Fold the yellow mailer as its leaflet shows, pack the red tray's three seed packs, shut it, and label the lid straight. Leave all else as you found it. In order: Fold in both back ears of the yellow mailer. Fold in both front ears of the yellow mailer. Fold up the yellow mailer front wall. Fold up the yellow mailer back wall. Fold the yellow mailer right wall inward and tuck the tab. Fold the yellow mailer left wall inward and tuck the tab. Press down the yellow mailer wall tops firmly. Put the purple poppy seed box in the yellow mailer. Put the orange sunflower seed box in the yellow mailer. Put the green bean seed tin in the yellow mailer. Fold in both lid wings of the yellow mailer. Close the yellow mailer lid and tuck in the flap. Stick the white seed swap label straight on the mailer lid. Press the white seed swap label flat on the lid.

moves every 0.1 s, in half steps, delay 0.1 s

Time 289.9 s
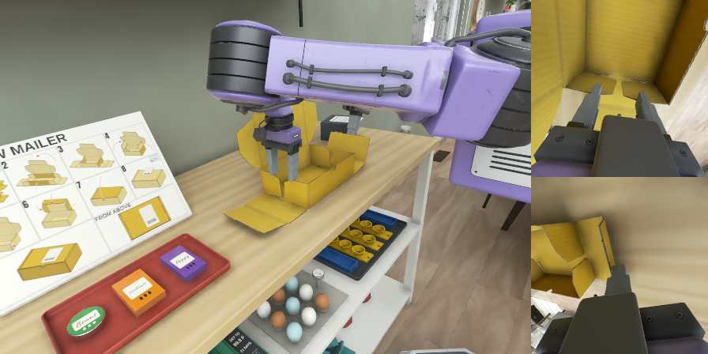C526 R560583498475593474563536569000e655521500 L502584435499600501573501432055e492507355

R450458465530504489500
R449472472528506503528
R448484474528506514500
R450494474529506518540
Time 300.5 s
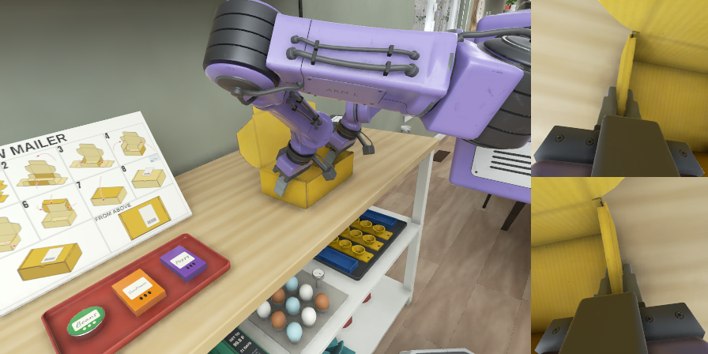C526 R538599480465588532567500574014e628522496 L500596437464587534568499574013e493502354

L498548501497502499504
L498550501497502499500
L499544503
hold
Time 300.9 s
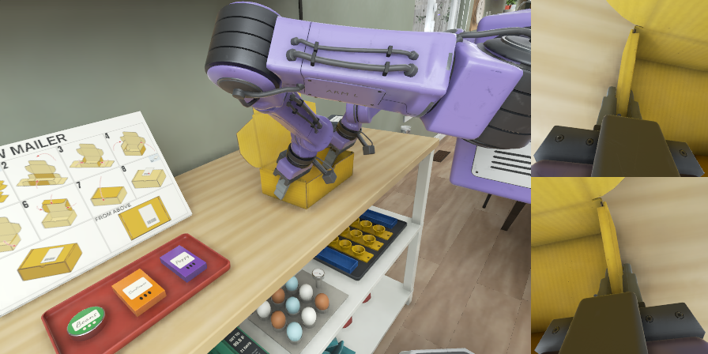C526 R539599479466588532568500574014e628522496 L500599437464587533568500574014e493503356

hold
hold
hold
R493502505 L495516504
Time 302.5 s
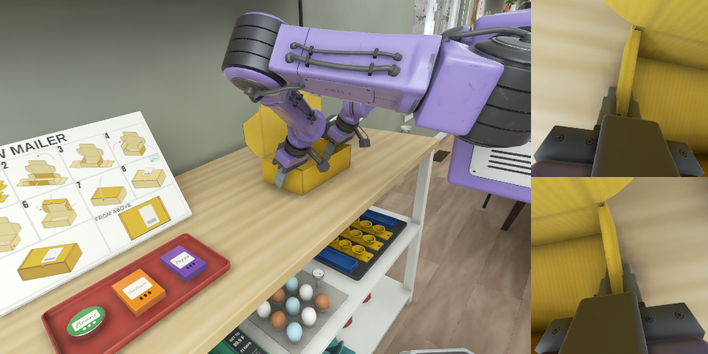C526 R541599495466588535571500570014e635521498 L500599455466588534571500570013e496505369

R499502503500500500510 L501500502503500501510
hold
hold
R498504501
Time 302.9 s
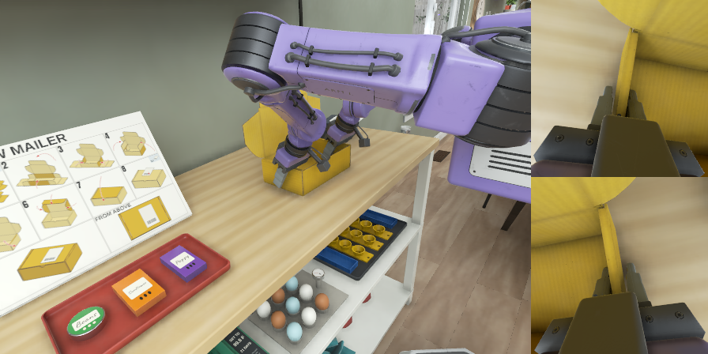C526 R541599495466588534571500570024e635521498 L500598455466588535571500570023e496505369

R498484501 L499484498
R498448501e510480502 L499446498e498476481
R498410501e517464504 L497410499e501456471
R500386500e520454502 L500388500e503446466
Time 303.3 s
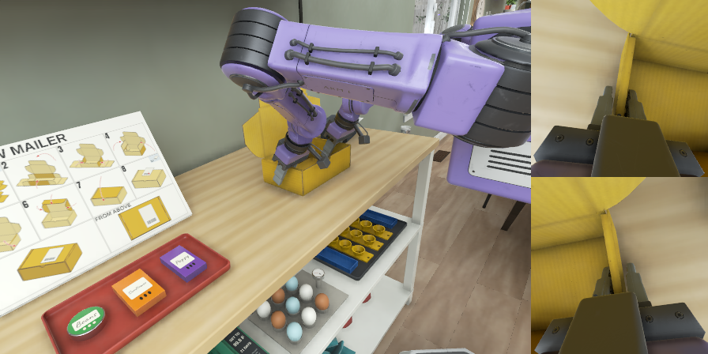C526 R541595496466588534571500570024e635519498 L500594455466587535571500570023e496503368

R498398496e513456501 L503400501e506452473
R496428495 L504430505
R493472494500500500483 L505470507498500501483
R491506495 L506506508
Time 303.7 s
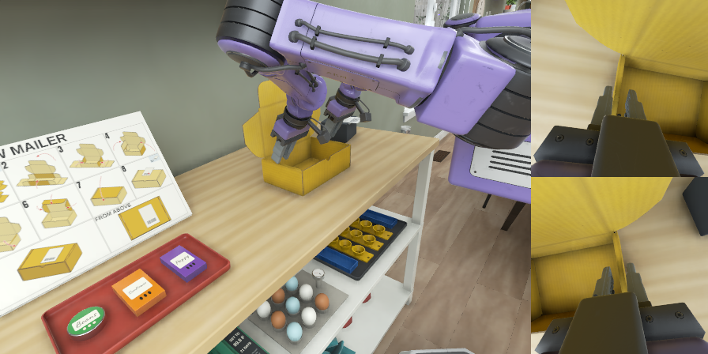C526 R540578495466587535571500570022e638512498 L501578456466587535571500570007e497495363

R494524496500500500478 L505524507500500500493
R497530497 L503530503500500500500
R499526498 L502526499
R499526498 L500524500
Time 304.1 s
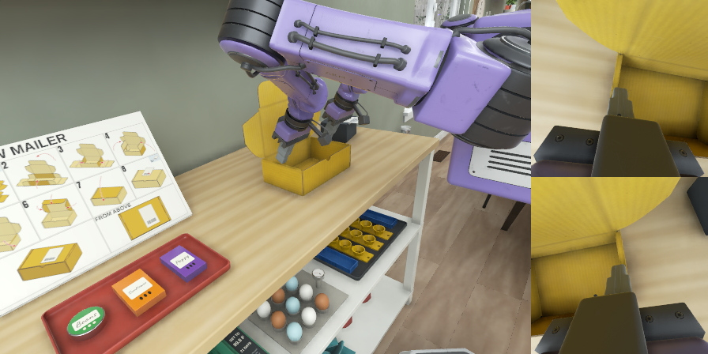C526 R539581494466587535571500570000e636513498 L501582456466587535571500570000e497496366

R502532499 L500530500
R502538499 L500536500
R502542499 L499538498
hold
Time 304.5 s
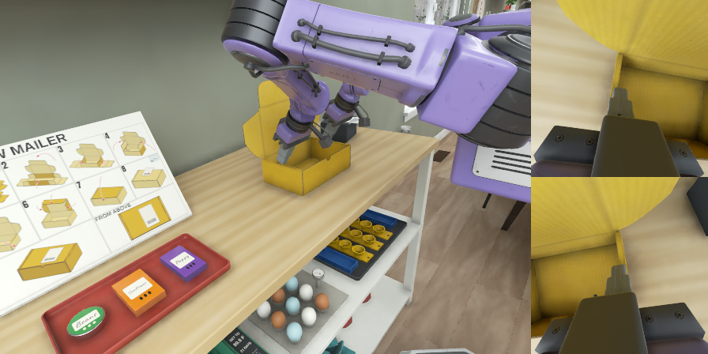C526 R539582494464586537571500570000e636513498 L502582457464586537572500570000e498496367

hold
hold
hold
R500544500 L499538498
R500546500 L499542498
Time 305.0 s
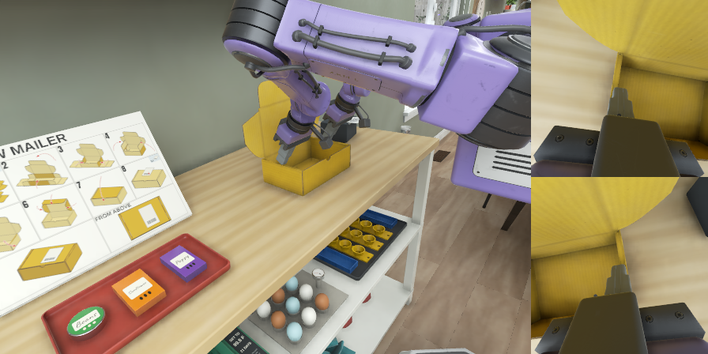C526 R539582494464586537571499570000e636513498 L502582457464586537572500570000e498497367

hold
hold
hold
R505496502e510498502 L497488493492500492500e497494482
R516452506491500493500e525478502 L491444480491500489500e495476458
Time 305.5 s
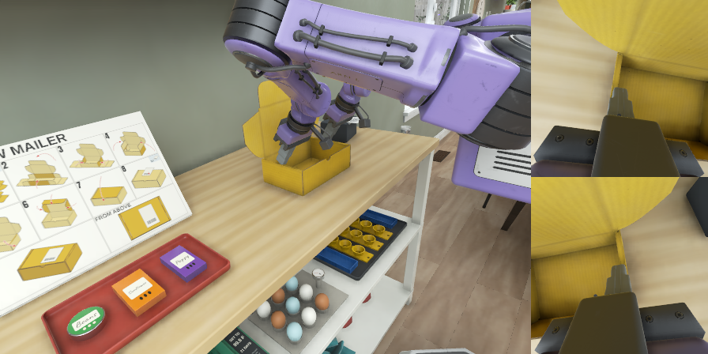C526 R539582494464585538571499570000e636513498 L502582457463585537572500570000e498497367

R550426520486500488500e561468506 L471434438483500481500e487472419
R591414535486500487512e595464508 L452444392476500475519e481482389
R628430541481500482500e620476505 L440476354472500471500e477502370
R642446548481500480516e627488498 L427492344472498471533e481520369
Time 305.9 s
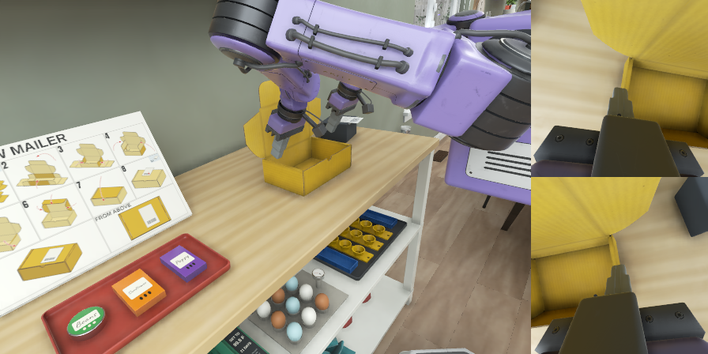C526 R546573497469589532571500570009e644510499 L497575449471591530572500570000e496493356

R643456554480500478500e626496490 L415504351476498475500e489530372
R636464555481500480512 L403506359481496480540e498536377
R599474538485500485500 L399504360484496483540e505538389
L398500359485494485530e511540398
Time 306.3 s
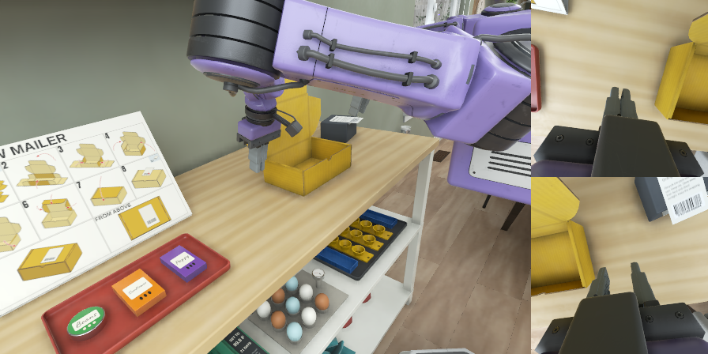C526 R569565506478595522571500570037e665508498 L484574424484597517571500570021e493498334

R519496503 L398502359486494487500e515538409
L393504361486494487509e516540421
L394504363486496487500
L397506366486496488509
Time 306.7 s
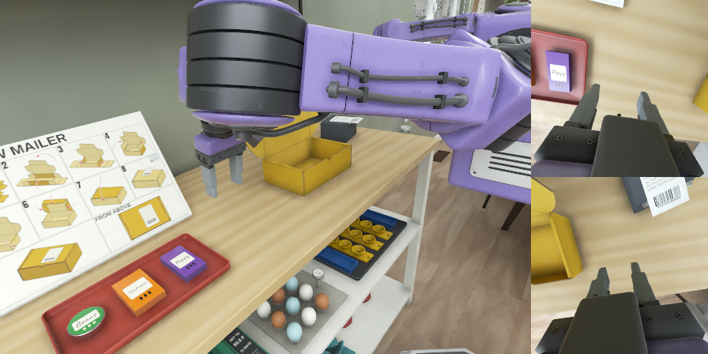C526 R576562507482597518571500570037e670509497 L467574401492599509569499573060e495504318

L408530376489496489500
L422554394490496491506
L448552429
L474532463
